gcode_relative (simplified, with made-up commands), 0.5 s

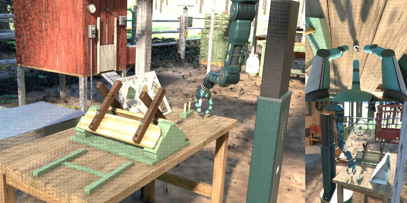R 371 -282 37, 0 0 -100, -92 40 0, 45, tips 0 -31 153, 27 16 152, -27 15 152. Base. Camera -481 1747 641, 50 -83 -25, -85 -52 4

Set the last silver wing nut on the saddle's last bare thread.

G91 G1 X-0.8 Y0.5 Z-8.1 A0.0 B0.0 C0.0 S45.1
